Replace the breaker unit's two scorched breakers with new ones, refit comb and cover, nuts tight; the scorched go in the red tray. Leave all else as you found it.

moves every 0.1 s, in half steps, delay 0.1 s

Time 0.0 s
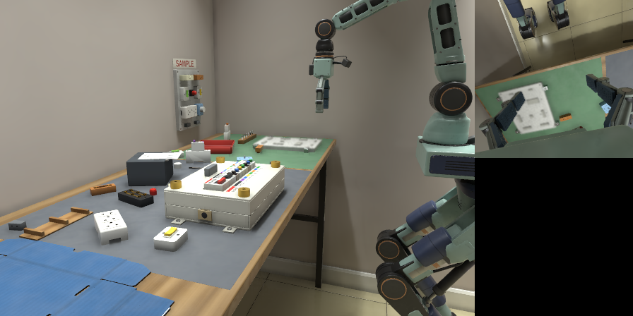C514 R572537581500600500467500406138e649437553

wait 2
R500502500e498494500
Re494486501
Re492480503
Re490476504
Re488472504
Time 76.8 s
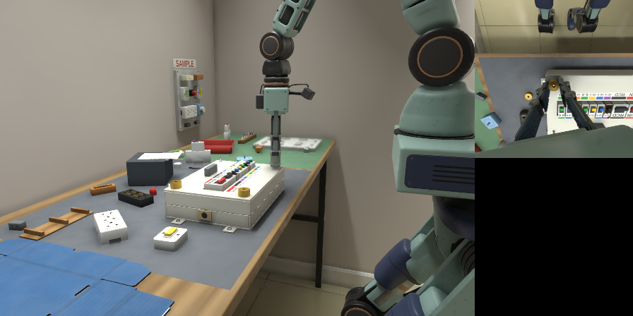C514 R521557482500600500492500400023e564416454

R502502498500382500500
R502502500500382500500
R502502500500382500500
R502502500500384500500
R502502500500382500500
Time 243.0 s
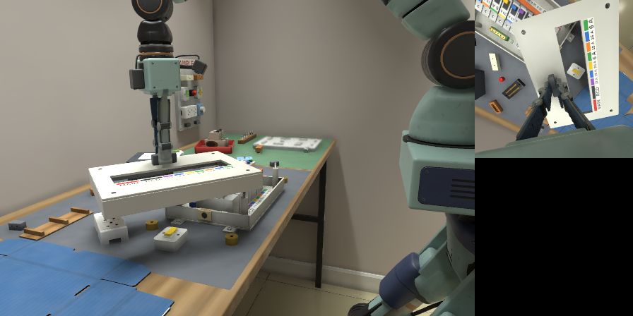C514 R458540425500600500545500411013e536429428

R452498410500546500500
R454500412498546500500
R454498412498546500500
R454498414500544500500
R457504416500542500500
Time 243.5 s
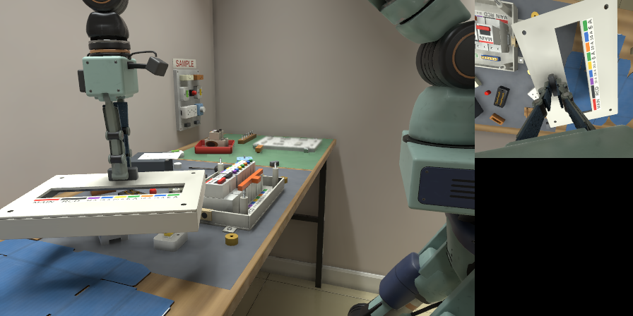C514 R446540400500600500502500400013e525437414

R459510421498540502500
R468524440498532502500
R477540457498524500500
R489558479498512500500
R497566494e484526502
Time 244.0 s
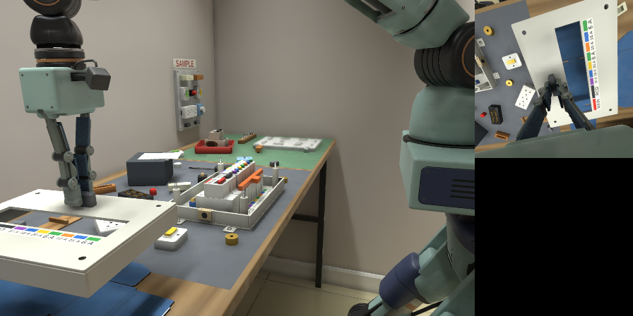C514 R436546381501600500468501405013e517450401

R502568502e485524506
R500560502e486524502
R500546500e490520500
R500532500e494514501
R500518500e496506503
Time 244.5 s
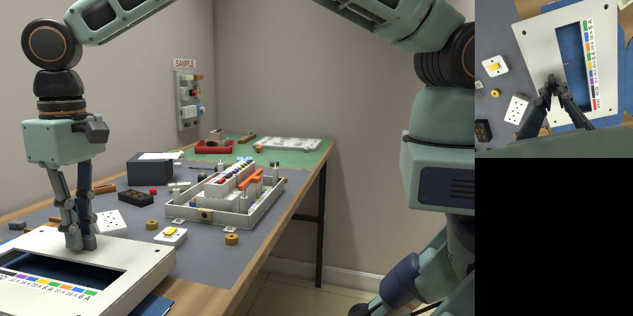C514 R436563381501600500467500406013e513457401

R504508501e496504503
R502508500e496506503
Re498506500
hold
hold
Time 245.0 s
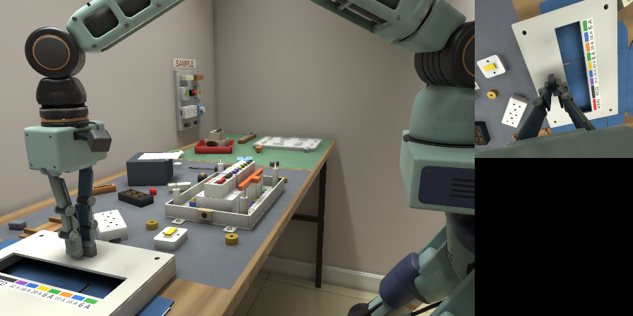C514 R435564381499600500467500406013e513457401

R502508500500502498521
hold
hold
hold
hold
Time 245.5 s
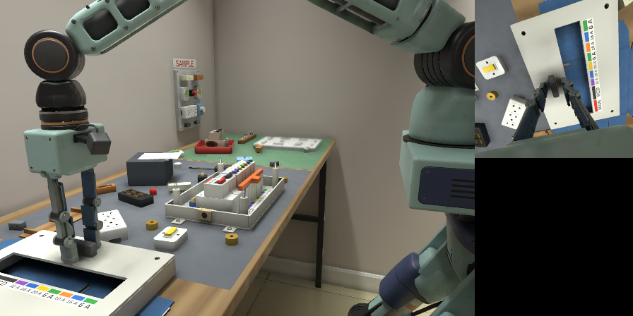C514 R436565380500600500466500406035e512458401

R500492500
R500480502
R505458507
R512442514
R527438528
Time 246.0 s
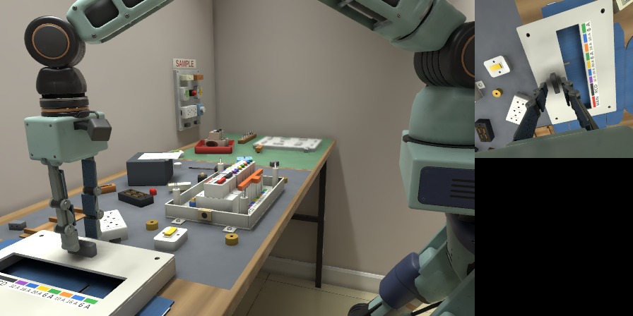C514 R436559382500600500466500406034e514455401

R542448546
R557464566
R569480576
R573494582
R576498585
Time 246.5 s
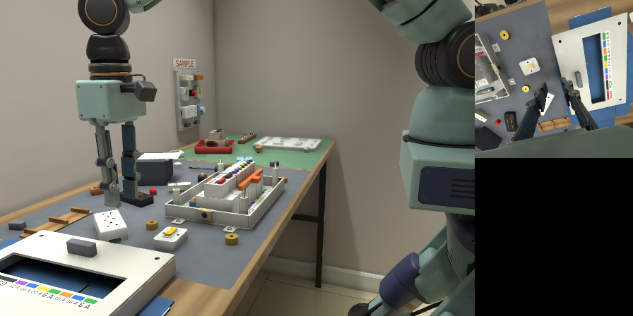C514 R450549397499600500466499406034e525438409

R578500587
R576500583
R578500585
R576500585500500498503
R576500587
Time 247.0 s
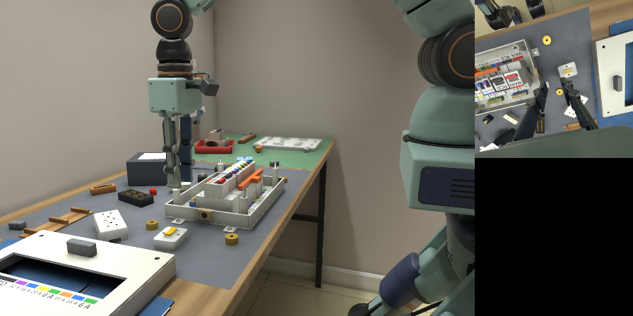C514 R471549421499600499466499406034e539426420

R576500585
R576500583502500500500
R574500584
R576502585
R574502584
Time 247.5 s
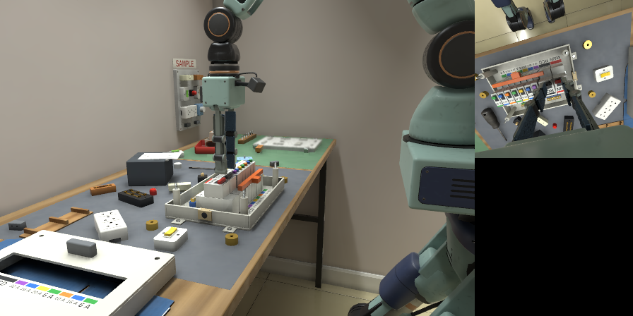C514 R490549442499600500466499406037e552419428

R569500576
R561500567
R544500548
R527500530
R512500514
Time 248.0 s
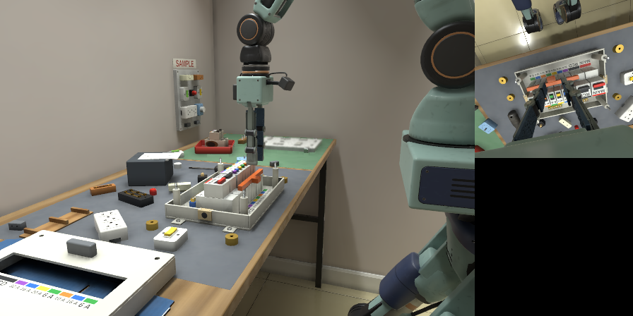C514 R507550462499600499466499406037e560416434

hold
hold
hold
R500504500
R500510500
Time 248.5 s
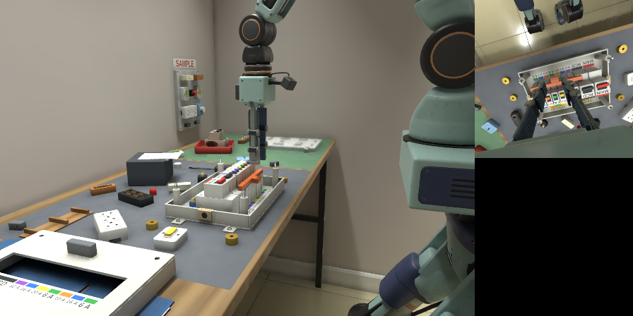C514 R508550463500600500466500406037e561416434

R502518498
R501526496
R502532498
R500534498
R502532498
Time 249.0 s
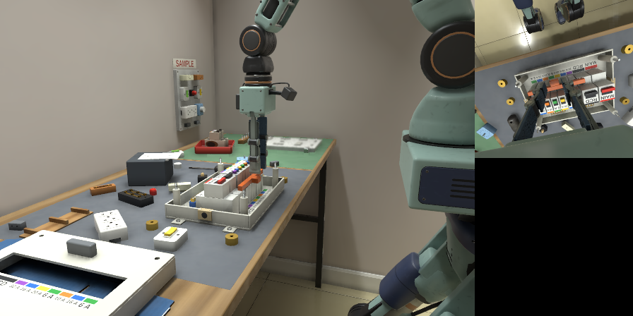C514 R509556463500600500466500406037e557418436

R502526500
R500518502
R500510500
R498504500
R500502500
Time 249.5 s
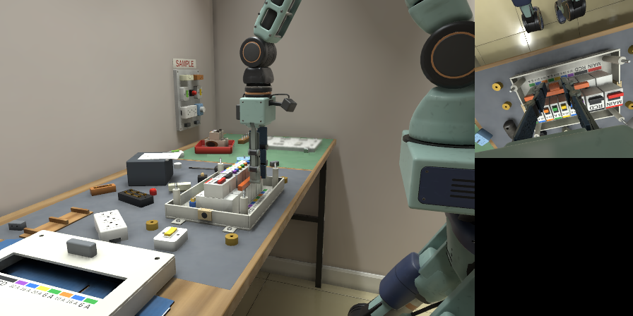C514 R509562463500600500466500406037e554420439

hold
R500502500500500498463
hold
hold
hold
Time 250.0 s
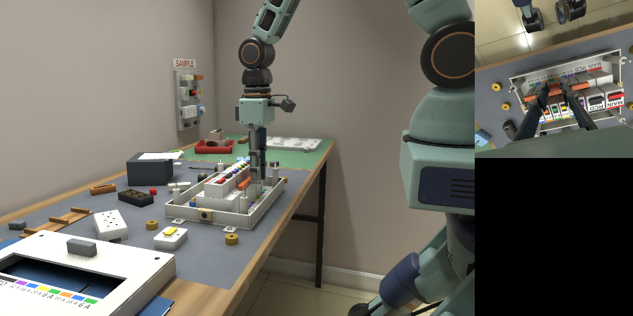C514 R508562463501600500466500406024e553421439

hold
hold
hold
hold
R500494500
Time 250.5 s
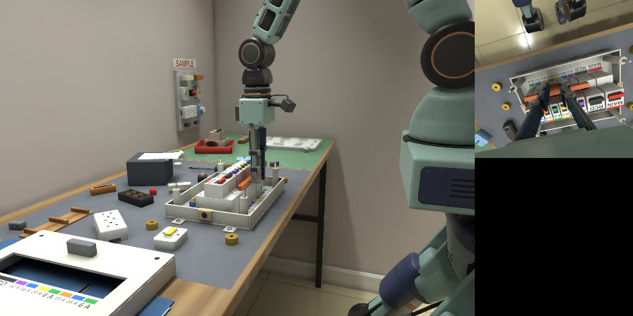C514 R508562463501600500466500406022e553421439

R500486500
R503474504500500502500
R505462509
R512448524503500506500
R519444544503500508500
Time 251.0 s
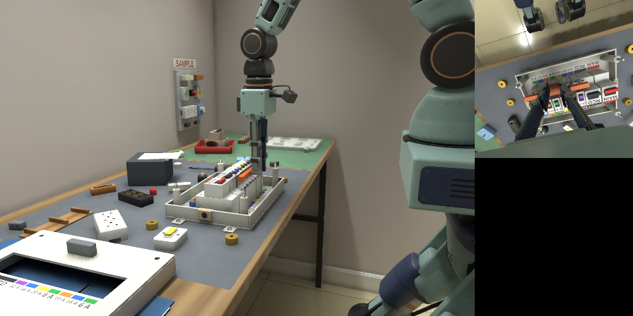C514 R509557464500600500466500406022e557418437

R530456566504500510500
R540472587504500512500
R546486600504500512500
R549494606506500511500
R551500607506500511500
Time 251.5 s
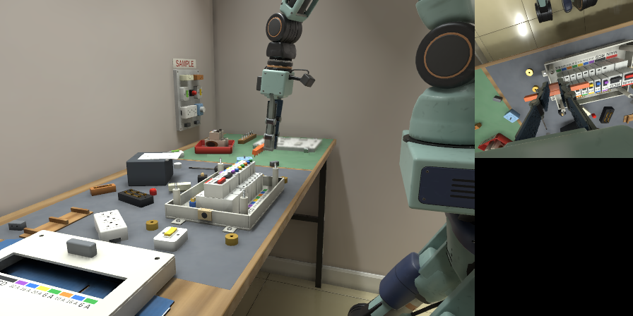C514 R519546486489599503466499406022e569414439

R551500609506500513500
R551504607506502513500
R551510605508502513500
R545530594506500511500
R539550583506500511500
